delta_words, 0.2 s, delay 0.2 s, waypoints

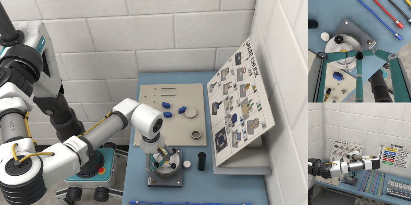R -83 981 522, 0 100 2, -100 0 -8, 15, tips 0 -15 199, 11 6 199, -12 6 199. Base. Camera 1073, -7 76 64, 100 9 0

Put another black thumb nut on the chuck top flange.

R down 5 tipaway 0 close 14t500510497i488493495m513492494 B500500500
